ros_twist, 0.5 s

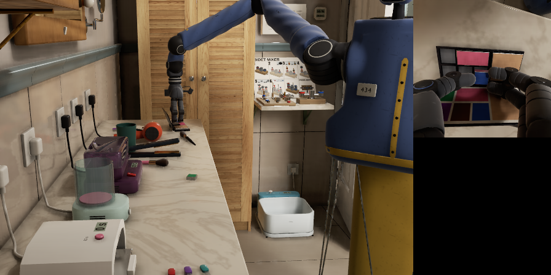R 81 -954 30, 4 5 -100, 62 78 6, 20, tips 0 -23 159, 15 20 160, -15 20 161. Base. Camera 1595 424 441, -76 -60 -23, -62 79 0

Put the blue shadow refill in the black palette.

twist: {linear: {x: -0.003, y: -0.002, z: -0.022}, angular: {x: -0.01, y: 0.01, z: 0.02}}
gripper: {position: 0.005}
thumb: {thumb_x: 0.000, thumb_y: 0.000, thumb_z: 0.000}
index: {index_x: 0.000, index_y: 0.000, index_z: 0.000}
middle: {middle_x: 0.000, middle_y: 0.000, middle_z: 0.000}
cmd_vel: {linear: {x: 0.000, y: 0.000}, angular: {z: 0.000}}
